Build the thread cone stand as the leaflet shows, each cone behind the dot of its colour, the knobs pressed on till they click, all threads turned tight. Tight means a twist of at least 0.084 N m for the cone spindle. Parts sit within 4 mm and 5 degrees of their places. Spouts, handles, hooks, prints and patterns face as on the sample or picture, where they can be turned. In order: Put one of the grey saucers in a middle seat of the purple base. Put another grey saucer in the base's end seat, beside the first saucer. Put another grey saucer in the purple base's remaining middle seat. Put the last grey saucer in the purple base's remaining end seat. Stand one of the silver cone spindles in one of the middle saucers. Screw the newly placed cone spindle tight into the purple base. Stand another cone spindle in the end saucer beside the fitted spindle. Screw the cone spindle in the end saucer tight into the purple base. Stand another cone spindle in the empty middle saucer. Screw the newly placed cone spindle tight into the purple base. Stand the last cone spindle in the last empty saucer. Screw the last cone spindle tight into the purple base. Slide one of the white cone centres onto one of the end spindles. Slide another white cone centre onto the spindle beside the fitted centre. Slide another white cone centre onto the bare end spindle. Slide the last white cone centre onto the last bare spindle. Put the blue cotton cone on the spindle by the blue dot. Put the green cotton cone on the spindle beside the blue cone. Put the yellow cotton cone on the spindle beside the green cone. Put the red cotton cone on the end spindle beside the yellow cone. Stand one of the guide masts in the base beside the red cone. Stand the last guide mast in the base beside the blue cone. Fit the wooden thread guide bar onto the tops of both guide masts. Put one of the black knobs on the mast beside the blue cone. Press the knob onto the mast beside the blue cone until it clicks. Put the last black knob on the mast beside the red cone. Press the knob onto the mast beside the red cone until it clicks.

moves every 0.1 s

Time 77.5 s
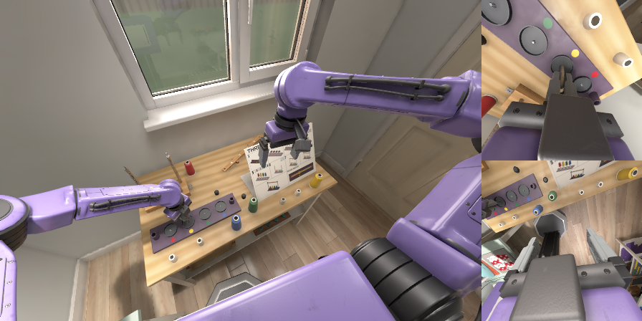C550 R529596326500600500595500531094e605540290 L439681316500600500443500418011e394573269

L500501500501572500500
L500501500501572500500e491513493
L500501500501573500500
L500501500500572500500e493512495
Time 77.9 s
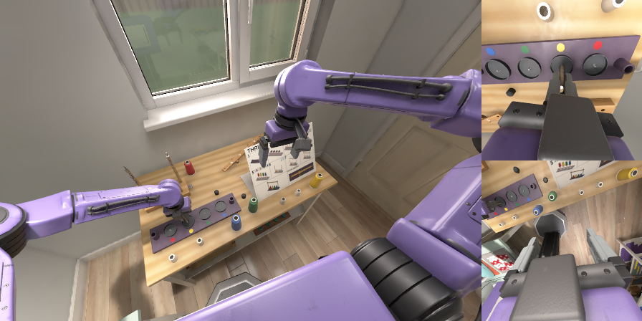C550 R529596326500600500595500531094e605540290 L439681316500600500401500487011e392577267

L500501500500572500500
L500501500500572500500e494513494
L500501500500572500500
L500501500500568499500
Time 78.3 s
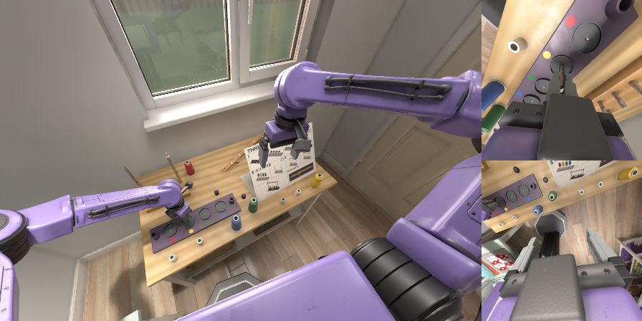C550 R529596326500600500595500531094e605540290 L439681316500600500424500564011e390581265

L501501500500549500500
hold
L501501500500510500500
Le499504499
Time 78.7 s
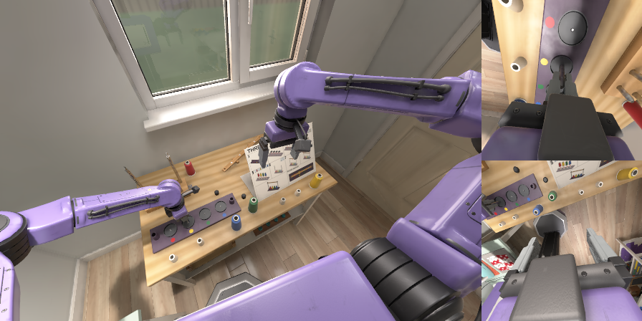C550 R529596326500600500595500531094e605540290 L439681316500600500449500586011e390582265

hold
hold
hold
L501501500500500499511
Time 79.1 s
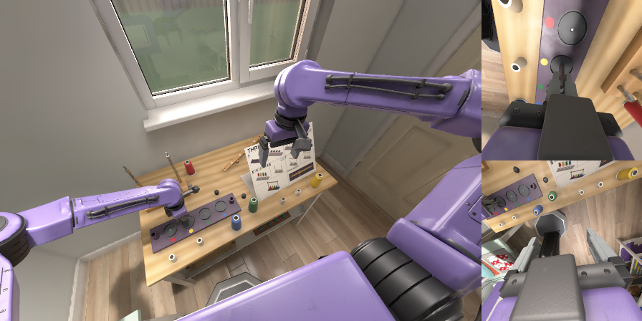C550 R529595326500600500595500531094e605540290 L439681316500600500449500586011e390582264

hold
hold
hold
L500500500500487500500
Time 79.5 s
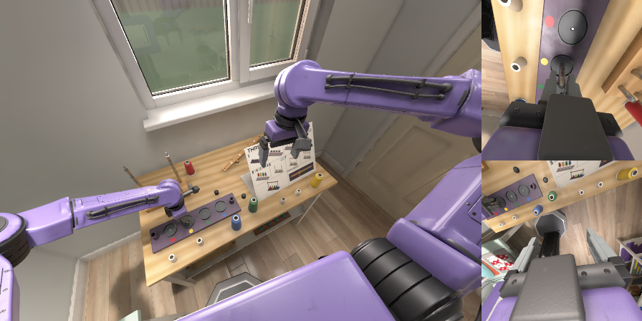C550 R529595326500600500595500531094e605540290 L439681316501600500449500586022e389582264

L500500500500466500500
L500500500500446500500e502493502
L499499500500435500500
L500500500500431500500e503492504
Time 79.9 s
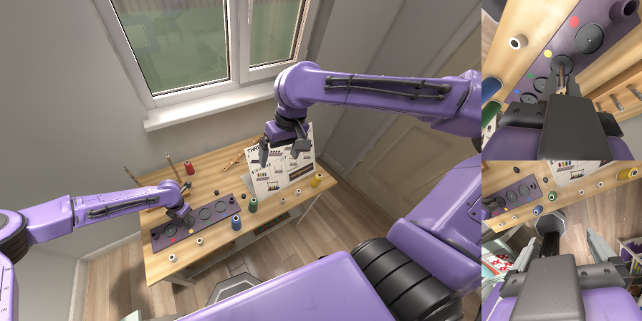C550 R529596326500600500595500531094e605540290 L439682316501600500409501542022e390581265

L500500500500430500500
L500500500500430500500e505492505
L500499500500430500500
L500500500500430500500e506491505
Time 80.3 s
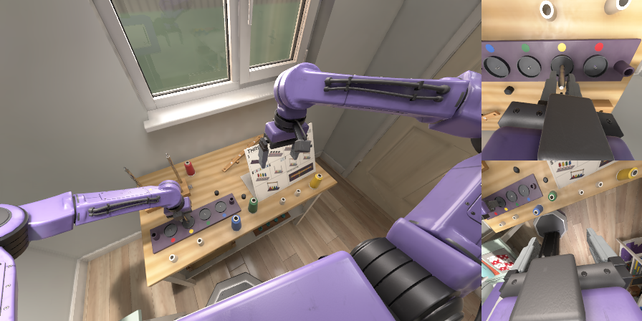C550 R529597326500600500595500531094e605540290 L439682316500600501407501463022e392578266

L500500500500430500500
L500500500500430500500e507489505
L500499500500430500500
L500500499499430500500e509488506
